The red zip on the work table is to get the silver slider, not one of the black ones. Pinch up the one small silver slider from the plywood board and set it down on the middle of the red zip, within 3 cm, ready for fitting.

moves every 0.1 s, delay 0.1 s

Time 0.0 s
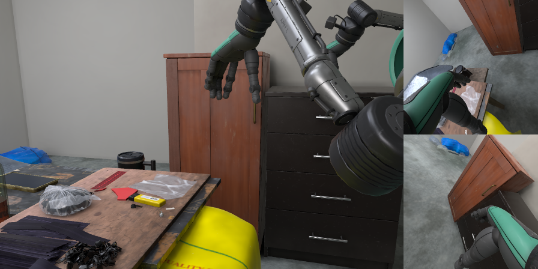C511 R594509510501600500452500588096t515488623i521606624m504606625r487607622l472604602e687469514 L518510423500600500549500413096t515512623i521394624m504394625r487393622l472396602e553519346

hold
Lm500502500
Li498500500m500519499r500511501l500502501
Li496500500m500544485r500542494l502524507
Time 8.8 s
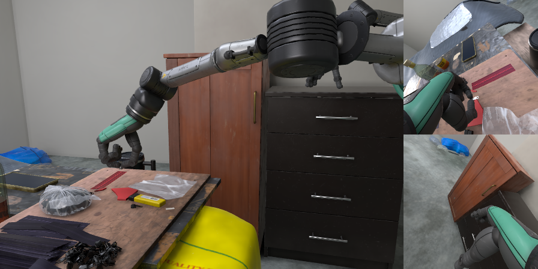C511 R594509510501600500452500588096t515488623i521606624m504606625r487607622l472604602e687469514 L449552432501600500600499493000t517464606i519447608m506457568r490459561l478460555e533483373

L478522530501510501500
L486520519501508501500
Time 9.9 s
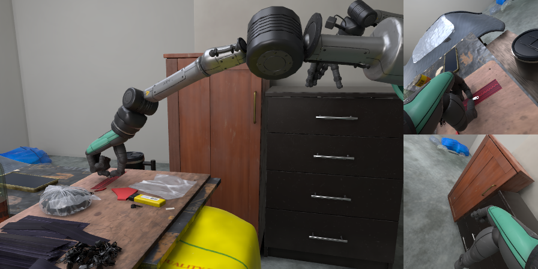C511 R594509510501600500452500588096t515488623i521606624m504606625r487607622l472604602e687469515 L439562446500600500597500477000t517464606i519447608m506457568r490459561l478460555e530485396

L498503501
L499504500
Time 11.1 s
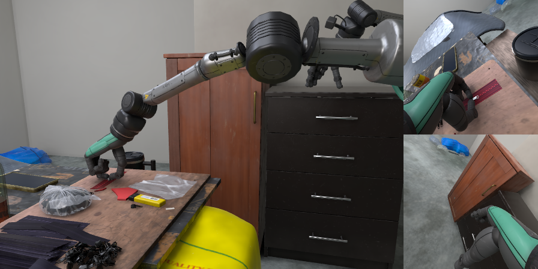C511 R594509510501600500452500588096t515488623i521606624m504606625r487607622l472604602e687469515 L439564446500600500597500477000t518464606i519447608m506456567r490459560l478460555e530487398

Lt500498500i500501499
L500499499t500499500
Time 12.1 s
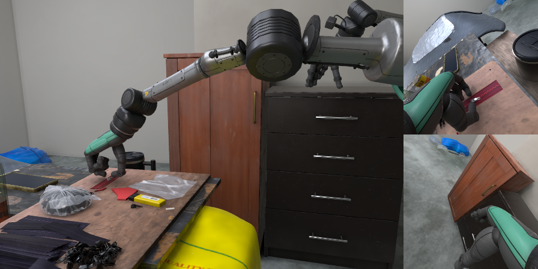C511 R594509510501600500452500588096t515488623i521606624m504606625r487607622l472604602e687469515 L439562446500600500597500477009t518471607i518438608m506456569r490459561l478460555e530486397

L508460498m500501505r500500502
L513453497t500499499r500500502l501500502
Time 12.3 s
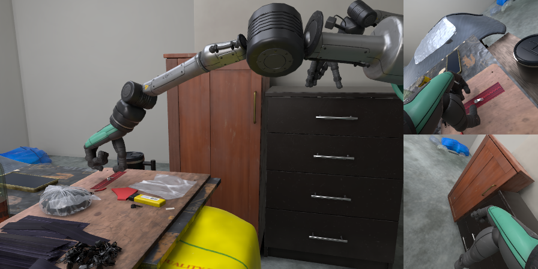C511 R594509510501600500452500588096t515488623i521606624m504606625r487607622l472604602e687469515 L439557446500600500597500477016t517475608i517433608m506455570r490459563l478461558e530483394

L519455494r500500502
L521464493500500500500
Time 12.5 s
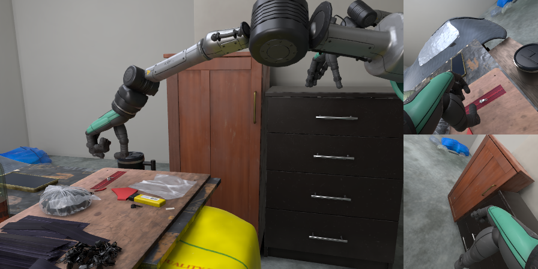C511 R594509510501600500452501588096t515488623i521606624m504606625r487607622l472604602e687469515 L441547445500600500597500477014t518474606i517432608m506457573r490459564l478461559e531479389

L515479495r500501501
hold
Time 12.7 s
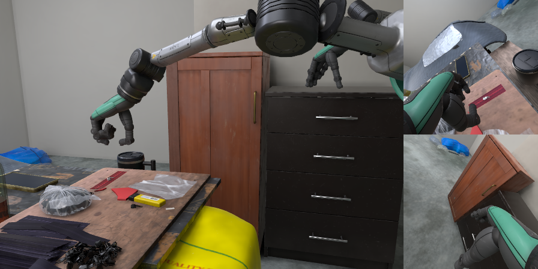C511 R594509510501600500452500588096t515488623i521606624m504606625r487607622l472604602e687469515 L445540444499600501597501477015t517474606i517432608m506457574r490459565l479461560e533476382

L502499500
hold
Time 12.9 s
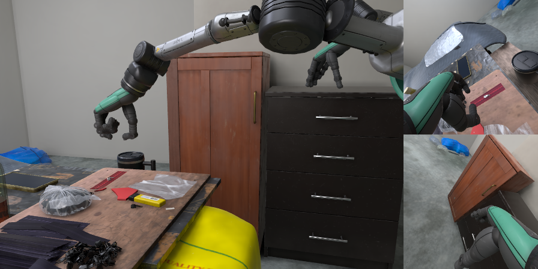C511 R594509510501600500452500588096t515488623i521606624m504606625r487607622l472604602e687469515 L447538443500600501597501477015t517474606i517432608m506457574r490459566l479461560e533476380

hold
hold
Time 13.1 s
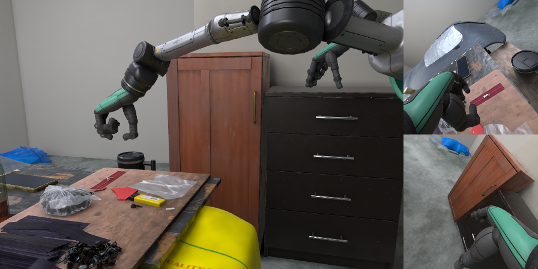C511 R594509510501600500452501588096t515488623i521606624m504606625r487607622l472604602e687469515 L447538443500600500597500477015t517474606i517432608m506457574r490460566l479461560e533476380

L500500500
hold
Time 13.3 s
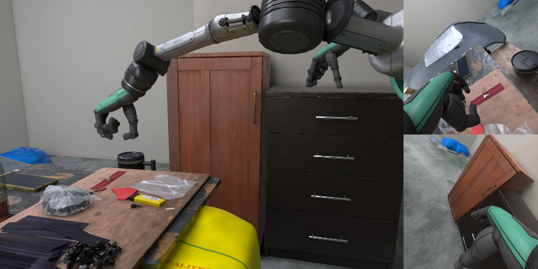C511 R594509510501600500452500588096t515488623i521606624m504606625r487607622l472604602e687469515 L447538443500600500597500477015t517474606i517432608m506457574r490460566l479461560e533476380

hold
L500499500
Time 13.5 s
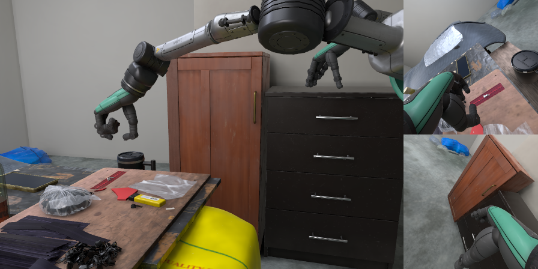C511 R594509510501600500452500588096t515488623i521606624m504606625r487607622l472604602e687469515 L447538443500600500597500477015t517474606i517432608m506457574r490460566l479461560e533476380

hold
hold
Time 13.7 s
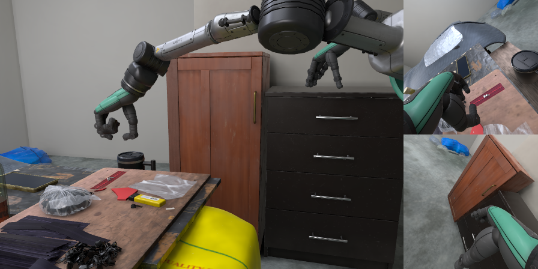C511 R594509510501600500452500588096t515488623i521606624m504606625r487607622l472604602e687469515 L447538443500600500597500477015t517474606i517432608m506457574r490460566l479461560e533476380

hold
hold
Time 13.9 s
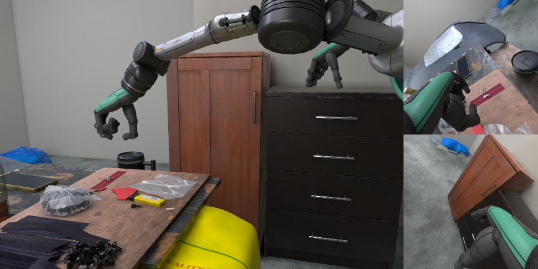C511 R594509510501600500452500588096t515488623i521606624m504606625r487607622l472604602e687469515 L447538443500600500597500477015t517474606i517432608m506457574r490460566l479461560e533476380

hold
hold
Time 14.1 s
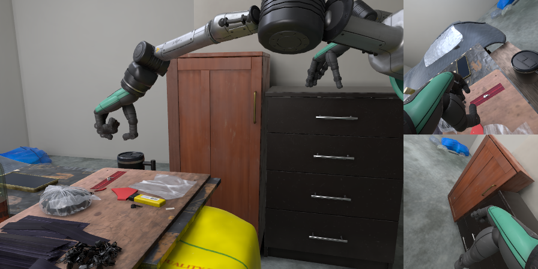C511 R594509510501600500452500588096t515488623i521606624m504606625r487607622l472604602e687469515 L447538443500600500597500477015t517474606i517432608m506457574r490460566l479461560e533476380

done
